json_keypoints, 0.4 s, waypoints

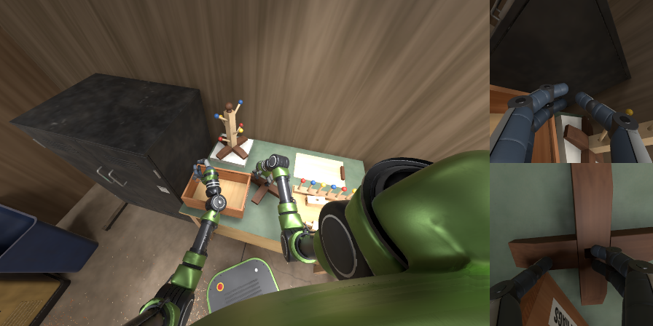R 525 -299 52, -1 -1 -100, -84 -55 1, 52, tips 0 -34 145, 12 34 146, -12 35 146. L 635 17 220, 92 31 -23, 37 -59 72, 10, tips 0 14 145, 12 -13 147, -12 -13 147. Camera 99 -26 882, 56 -22 -80, -36 -93 0
{"right": {"points": [526.1, -298.1, 172.2, 555.1, -279.3, 51.8, 495.1, -318.6, 52.6], "thumb": [0.0, -34.4, 144.9], "index": [11.5, 34.2, 146.4], "middle": [-11.5, 34.7, 146.5]}, "left": {"points": [524.3, -19.5, 246.9, 640.8, 8.6, 230.3, 629.7, 26.0, 208.9], "thumb": [0.0, 14.0, 145.1], "index": [11.5, -12.9, 146.8], "middle": [-11.5, -12.9, 146.8]}}

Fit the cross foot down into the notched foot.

{"right": {"points": [517.3, -307.9, 186.2, 558.6, -281.0, 65.5, 470.5, -332.3, 67.0], "thumb": [0.0, -53.4, 145.3], "index": [11.5, 45.2, 146.5], "middle": [-11.5, 47.2, 146.8]}, "left": {"points": [526.4, -21.0, 245.9, 642.8, 7.4, 229.2, 631.6, 24.8, 207.8], "thumb": [0.0, 14.2, 145.2], "index": [11.5, -12.8, 146.2], "middle": [-11.5, -12.8, 146.2]}}
